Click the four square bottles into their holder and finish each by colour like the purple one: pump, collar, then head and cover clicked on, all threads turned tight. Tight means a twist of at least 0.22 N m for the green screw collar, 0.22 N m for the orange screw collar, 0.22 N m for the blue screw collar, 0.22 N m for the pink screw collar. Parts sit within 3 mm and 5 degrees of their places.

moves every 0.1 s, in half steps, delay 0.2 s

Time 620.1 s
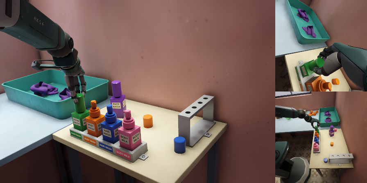C521 R441581459500600500511500599033t515522624i524570626m506571625e432498348

hold
hold
hold
hold
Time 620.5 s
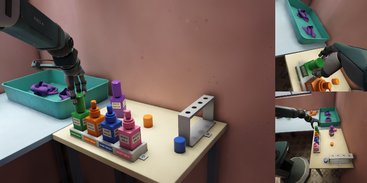C521 R441581459500600500511500599053t515513624i524581626m507581625e432498348

R503484499
R507458500
R522448502500504500500
R549454505500510500500
R572478511500514500500
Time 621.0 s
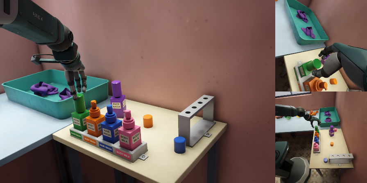C521 R442575459500600500512500599053t515513624i524581626m507581625e432498346

R586510510500516500500
R595532511500518500500
R597542512500518500500
R595544511501516498500
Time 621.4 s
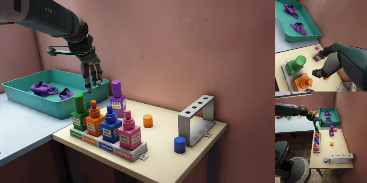C521 R458573462500600500523501597053t515513624i524581626m507581625e435498348

R596546510501516498500
R594546509501516498500
R593546510501516498500
R587550509500514500500
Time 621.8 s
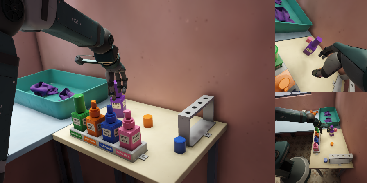C521 R478583464500600500535500594053t515513624i524581626m506581625e441502356

R578556508500512500500
R561560506501510498500
R543558504501506498500
R528548501501504498500
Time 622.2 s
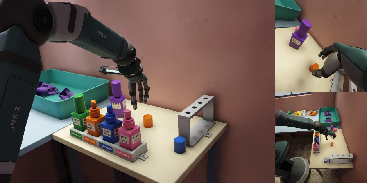C521 R494593466499600499544501590053t515513624i524581626m506581625e449508365

R514532500
R504516498
R501506498
R500502500
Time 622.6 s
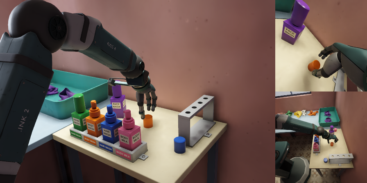C521 R500603467500600500546500589053t515513624i524581626m506581625e453512369

hold
hold
hold
R500514500t500507500i500495499m500495500
R500528500
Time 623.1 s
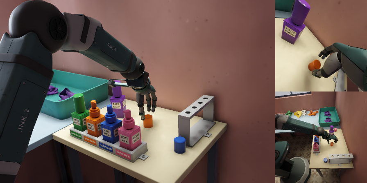C521 R500604467500600500546500589053t515513624i524581626m506581625e453512370

R500530500i500495500m500495500
R500524500t500504500i500495500m500495500
Rt500504500i500495500m500495500
R500504500t500504500i500495500m500495500
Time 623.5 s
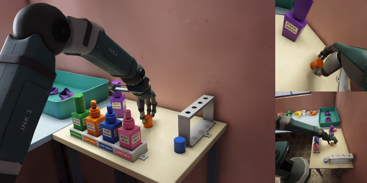C521 R500608467500600500546500589043t515519625i524576625m506576625e454513371

Rt500504500i500495500m500495500
Rt500504500i500495500m500495500
Rt500499500i500495500m500501500
Rt500503500i500499500m500499500
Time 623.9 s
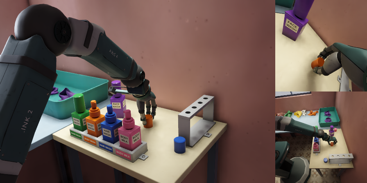C521 R500610467500600500546500589032t515522625i524570625m506570625e455514372

Rt500509498i499498499m500497499
R500496500t501512498i499497499m500495499
R497470498t501509498i499497499m500496499
R493440496t501509498i499496499m500495498
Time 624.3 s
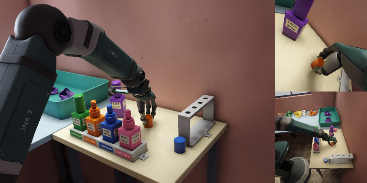C521 R500610467500600500546500589031t515523625i524568625m506570625e455514372

R482422491500498500500
R468416487500496500500
R452418479500494500500i500496499
R439424473497492501500
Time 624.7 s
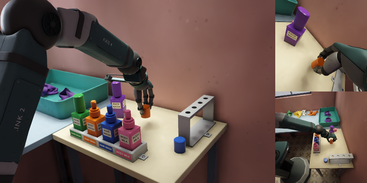C521 R498597466500600501546499589030t515524624i523569625m507569625e452510367

R429432471497490501500
R421438468500488500500t501511498i499495499
R417438466500488500500t501512497m500494498
R416440465499486502500t501513497i499494499
